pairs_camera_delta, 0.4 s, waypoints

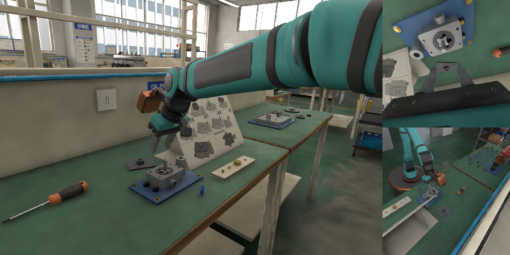R -96 59 728, -34 77 54, -70 18 -69, 46. Camera 390, 4 -96 -28

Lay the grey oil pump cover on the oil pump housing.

position x=-89 y=+18 z=+120 rotation rx=-0.5 ry=+23.1 rz=+7.2
